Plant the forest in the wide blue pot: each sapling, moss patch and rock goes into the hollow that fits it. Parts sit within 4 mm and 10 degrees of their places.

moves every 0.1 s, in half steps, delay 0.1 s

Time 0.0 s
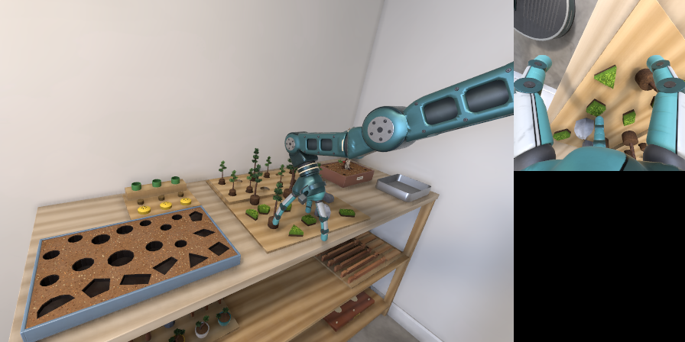C522 R541606411500600500440500580148t500416653i573542653m427542653e568523377

hold
R493496496500498500500t500506500i495497500m505497500
R482492490498494499500t500512500i490494500m510494500
R465482489500488500500t500511500i490494500m510494500
R451468496502486504500t500509500i491495500m509495500
R438454508507486511500t500506500i491495500m509495500
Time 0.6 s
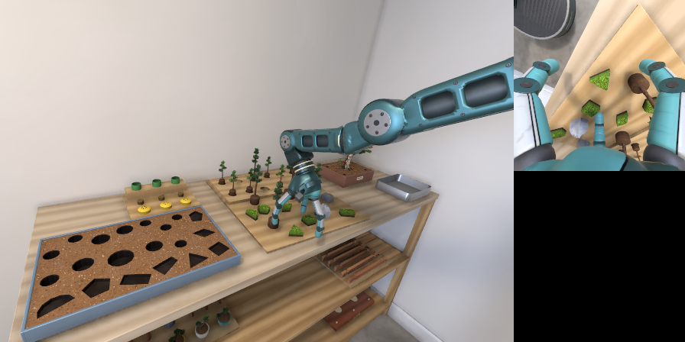C522 R537603409500600500435500576128t500427653i563536653m437536653e565519377

R430442522511488515500t500505500i491495500m509495500
R420442524516488518500t500505500i491495500m509495500
R412444521519490521500t500507500i491495500m509495500
R405454507519490521500t500508500i491495500m509495500
R400462495519488521500t500508500i490494500m510494500
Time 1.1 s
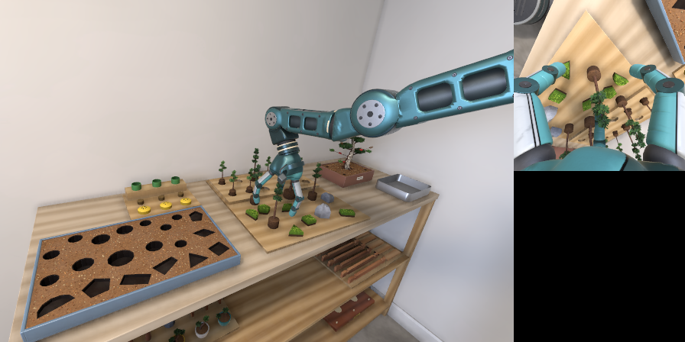C522 R517589415485598511429481568102t500437653i550529653m450529653e558515374

R404470487520488520500t500508500i490494500m510494500
R415478486517490517500t500508500i490494500m510494500
R434484489513494513500t500508500i490494500m510494500
R453486494509496511500t500508500i489494500m511494500
R473492498506498508500t500511500i490494500m510494500
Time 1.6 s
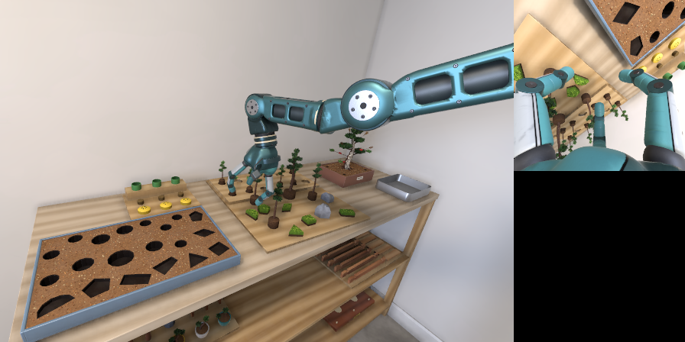C522 R495583412470593524428462558072t500449653i535520653m465520653e550511369

Rt500512500i495497500m505497500
Rt500513500i496498500m504498500
Rt500502499i497498499m503498499
R500500500t500507498i489493496m511493496
Rt500505500i500500499m500500499 B500500505
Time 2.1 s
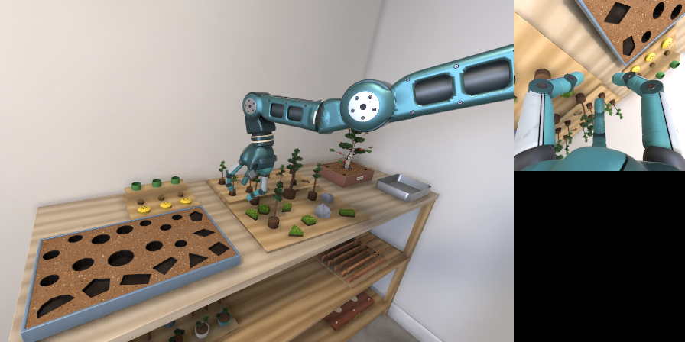C522 R492582412468591525429459557049t500463652i527515652m473515652e550512368

Rt500508499i494496498m506496498 B500500518
R500500497500498500500t500513496i489493495m511493495 B500500536
Rt500500501i504502501m496502501 B500500553
R497500494t500497502 B500500564
B500500570
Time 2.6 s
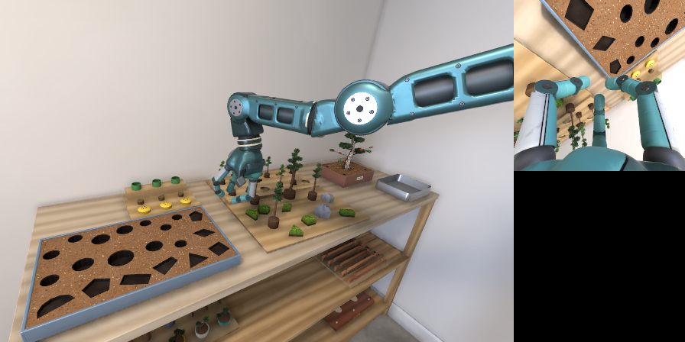C522 R481582397465591521422459548031t500473651i519511650m481511650e545512361

Ri505503502m495503502 B500500570
Rt500499500 B500500566
B500500555
B500500541
B500500523
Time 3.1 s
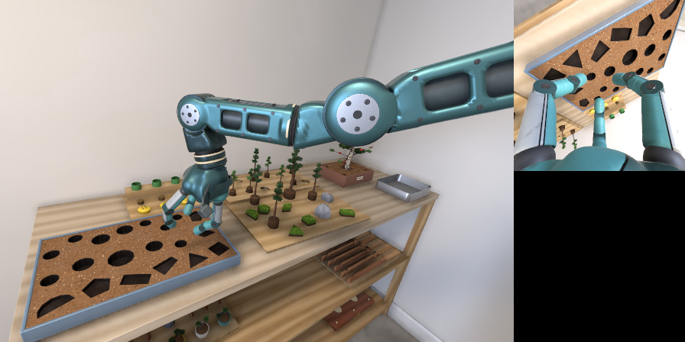C522 R464582362461591513414459529046t500469653i527516653m473516653e533512341

R500500504 B504500507
R501500506 B514500499
B529500498
B544500500
B555500500
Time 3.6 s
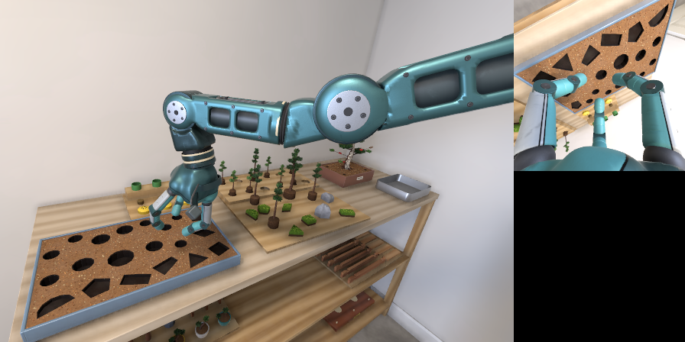C522 R457581363460591512413459527046t500469653i527516653m473516653e527512341

B561500500
B562500500
B559500501
B550500501
B536500500
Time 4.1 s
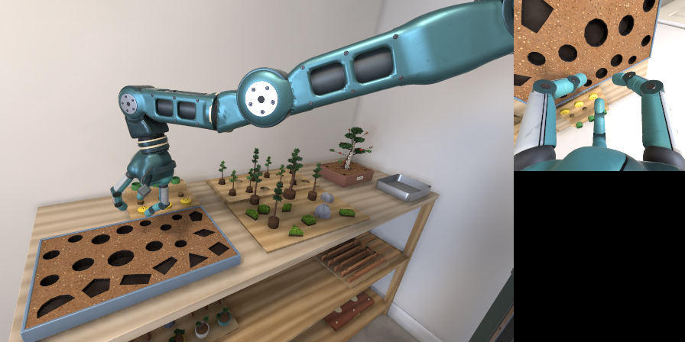C522 R430582380461591512413459527046t500469653i527516653m473516653e502511356

B521500500
hold
hold
hold
hold
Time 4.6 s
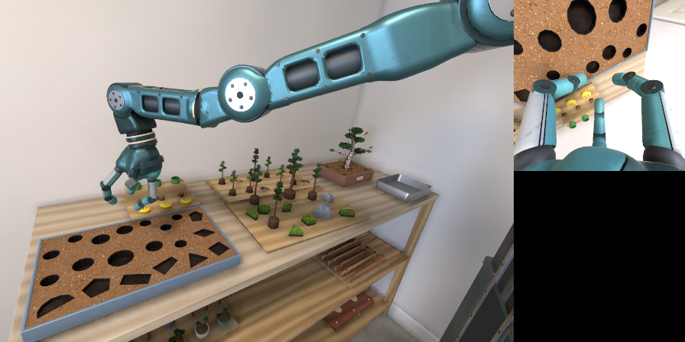C522 R424582383461591512413459527046t500469653i527516653m473516653e493511362

hold
hold
R502500512497508499500
R511492524497518499500
R522486543496530500500
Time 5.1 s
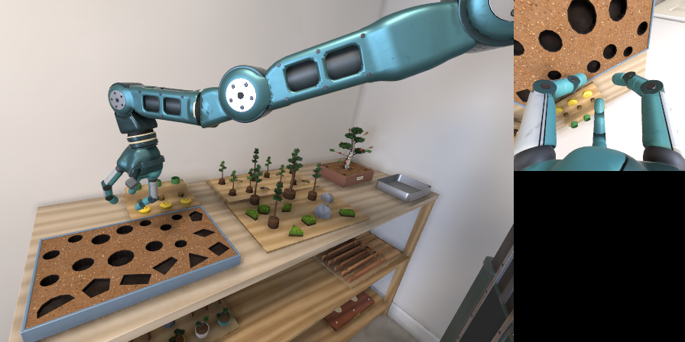C522 R425582385462592512414460531046t500469653i527516653m473516653e494512362

R528484558493538499500
R535484574490550499500
R535480583488558500500
R540480588487560501500
R543478588488560500500
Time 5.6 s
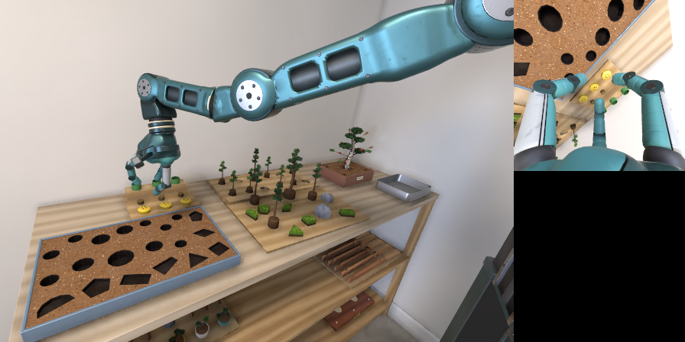C522 R433578402469593520434464565046t500469653i527516653m473516653e498512371

R546476586488562500500
R548474585489562501500
R551474586489560501500
R552474585490560503500
R556470583490562503500
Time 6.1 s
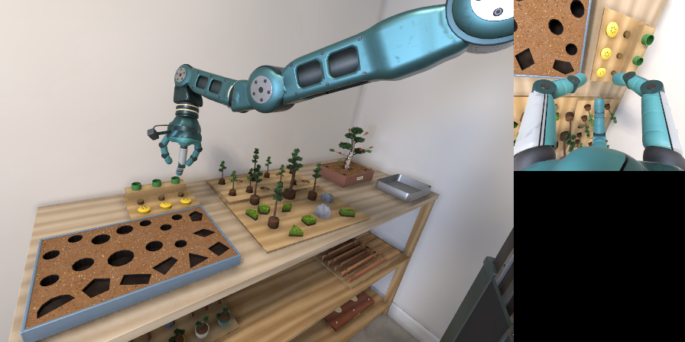C522 R446571424480595524478472593046t500469653i527516653m473516653e505510385

R560470579491562505500
R564466577491562505500
R569466574491562505500
R571460573492562507500
R575460573492562507500
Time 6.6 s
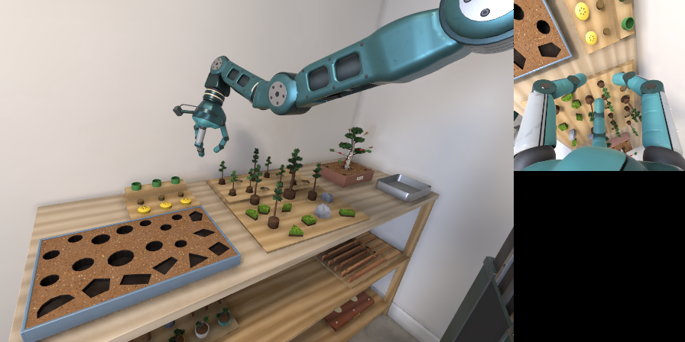C522 R462563444490596525532480593046t500469653i527516653m473516653e516512396

R578460569492560507500
R579458568495562507500
R582456564495562507500
R583454561495562507500
R583456561495560507500
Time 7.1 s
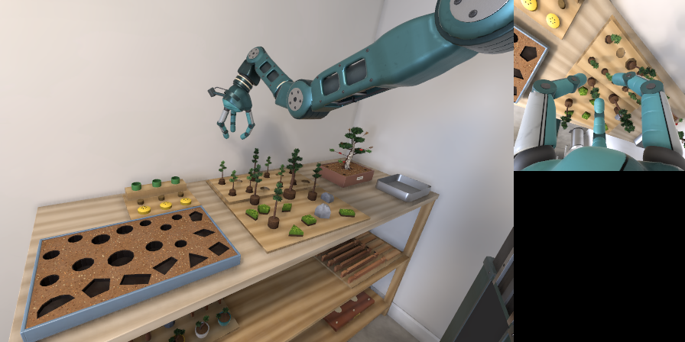C522 R483552461496597523577488563046t500469653i527516653m473516653e529515404

R584456563495562507500
R584456563496562509500
R583456561496562509500
R584456560496562509500
R583454559496560509500
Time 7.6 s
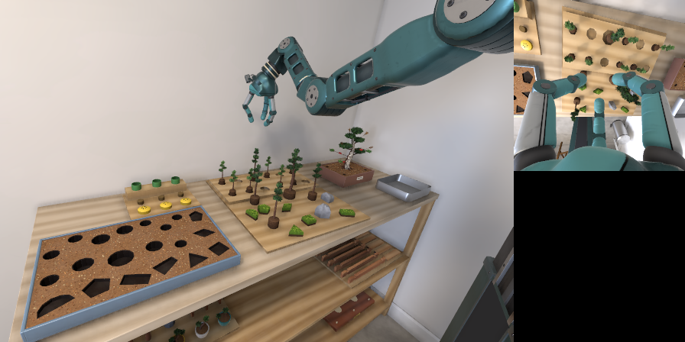C522 R504541476500598519599497514046t500469653i527516653m473516653e541513411

R583454559496560509500
R583456559496562509500
R583456559496562509500
R583456559496560509500
R582456557496560509500
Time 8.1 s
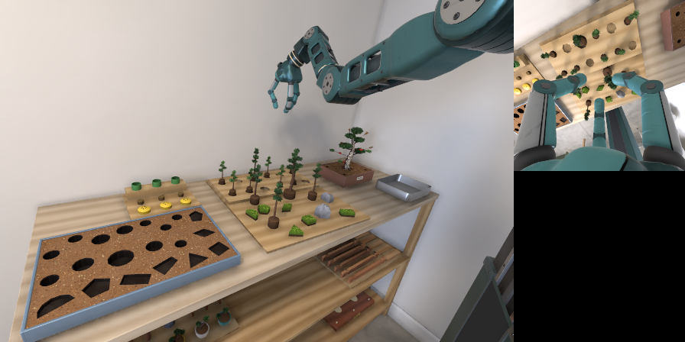C522 R526529491501599515592505460046t500469653i527516653m473516653e552505417

R581458555498560508500
R573462548499554507500
R562466541499546507500
R547474531498536505500
R532482521499524503500
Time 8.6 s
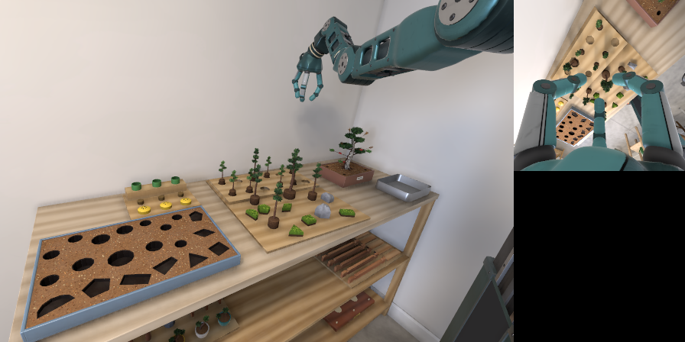C522 R545520503499599512563510423046t500469653i527516653m473516653e561492422

R518492511501512502500
hold
hold
hold
hold
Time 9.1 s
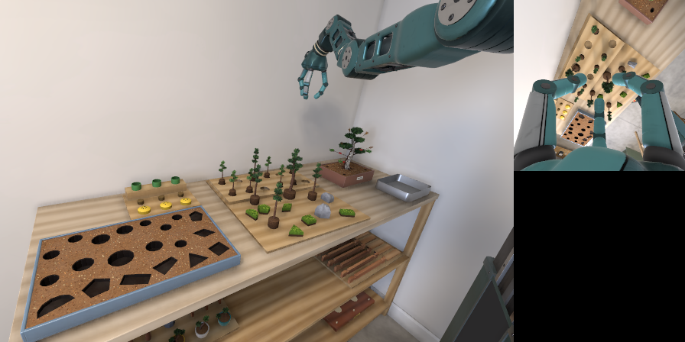C522 R548518505499599512556510418046t500469653i527516653m473516653e563488423

hold
R499502498
R499508498e498510501
R500518500e498518501
R500526500e500526500
R500534500e500534500
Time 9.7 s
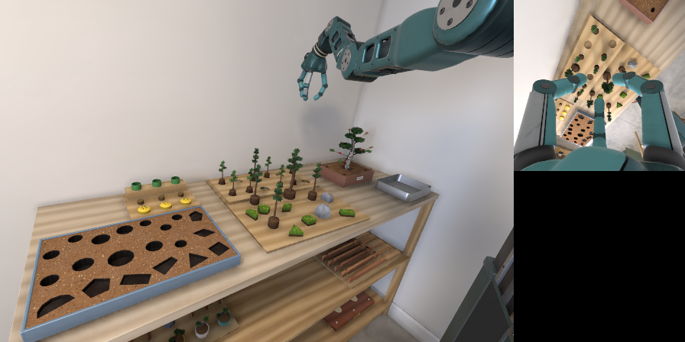C522 R548520505499599512557510418046t500469653i527516653m473516653e562491423

R500544500e499544498
R500552500e499550498
R500552500e499550498
R500550500e499548498
R500546500e499546498
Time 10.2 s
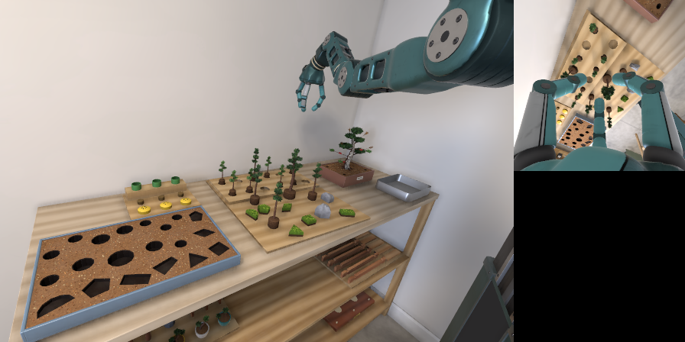C522 R548531505499599512557510418046t500469653i527516653m473516653e562501423

R499544498e498544501
R499540498e498542501
R500542500e498542501
R500544500e500546500
R500546500e500548500
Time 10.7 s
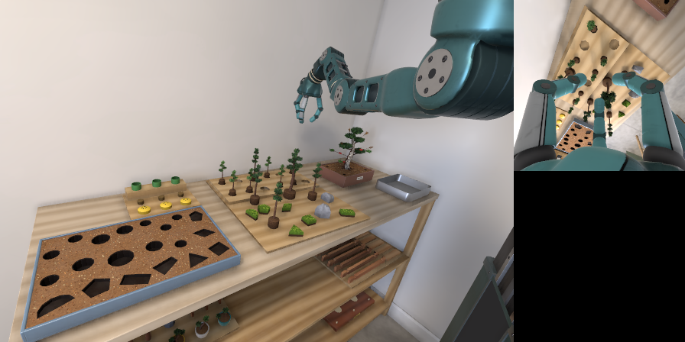C522 R548543505499599512557510418046t500469653i527516653m473516653e562513423

R500546500e500548500
R500548500e500548500
R500548500e500548500
R500548500e500548500
R499546498e500548500
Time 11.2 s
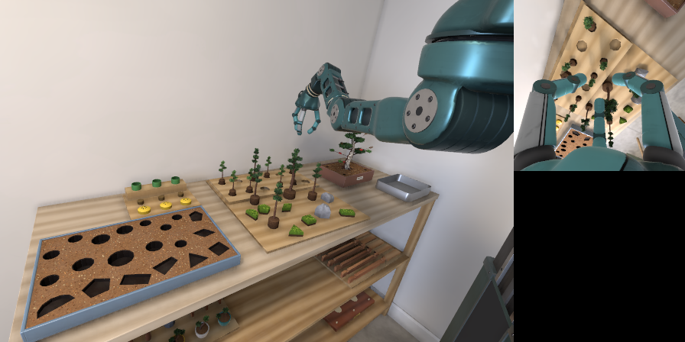C522 R548555505499599512557510418046t500469653i527516653m473516653e562525423

R499546498e499548498
R500542500e500542500
R500546500e500544500
R500544500e500544500
R500542500e500544500
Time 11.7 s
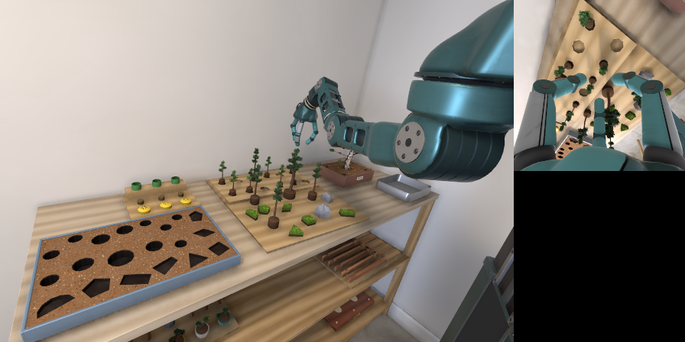C522 R548567505499599512557510418046t500469653i527516653m473516653e562537423

R500544500e498546501
R500548500e500548500
R499550498e499550498
R500542500e500542500
R500536500e498538501
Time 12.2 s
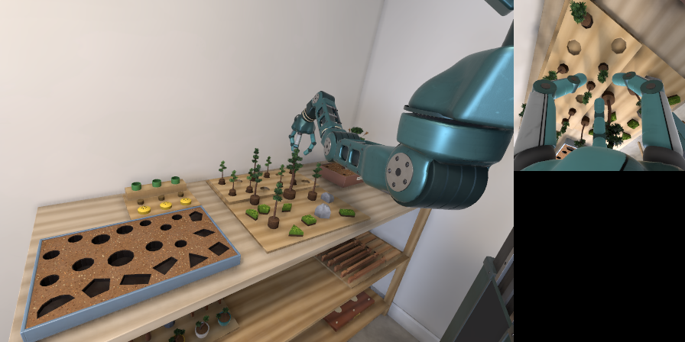C522 R548579505499599512557510418046t500469653i527516653m473516653e562549423

R500530500e499534503
R500520500
R500510500
hold
hold
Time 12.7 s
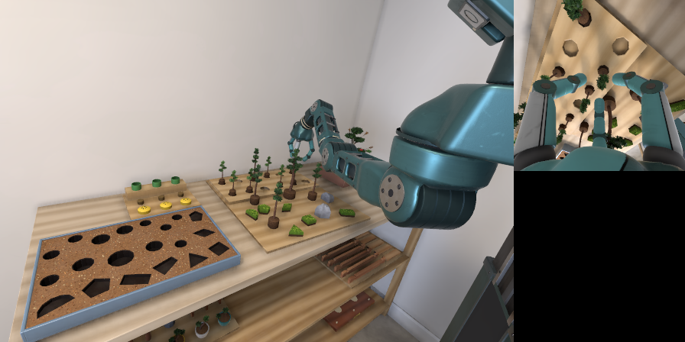C522 R548585505499599512557510418046t500469653i527516653m473516653e562555423

hold
R498512492
R499524487500502500500
R499548489
R500562496t500503500i497498500m503498500
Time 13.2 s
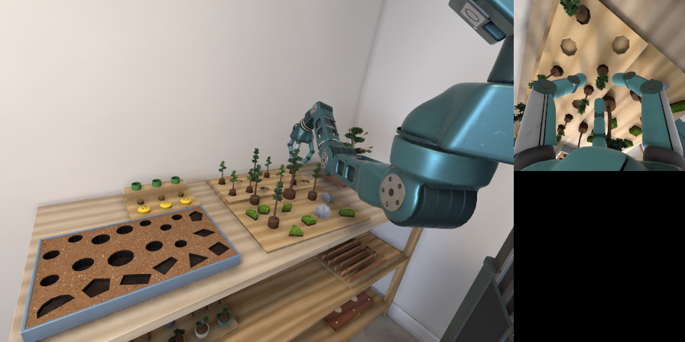C522 R548588504499599512556510418046t500469653i527516653m473516653e562560422

R499574498t500509500i492496500m508496500
R500572500t500513500i489494500m511494500
R500560500t500513500i489494500m511494500
R500542500t500503499i496498499m504498499
R500520500502500499500t500506497i491495496m509495496
